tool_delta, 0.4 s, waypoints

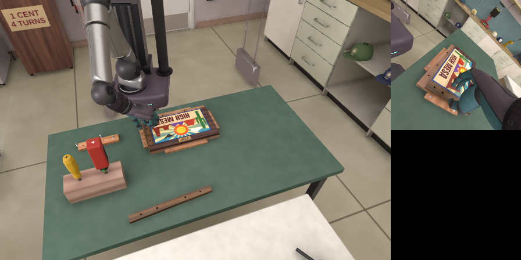R -198 758 745, 2 100 1, 94 -3 33, 30, tips 15 25 124, 24 69 126, 7 69 125, -10 40 66, -21 39 59. Base. Camera 1675, 0 73 69, 100 0 0

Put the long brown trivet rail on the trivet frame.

R493500497500500504501t500498500i500502500m500502500r500500500l500500500 B500500500
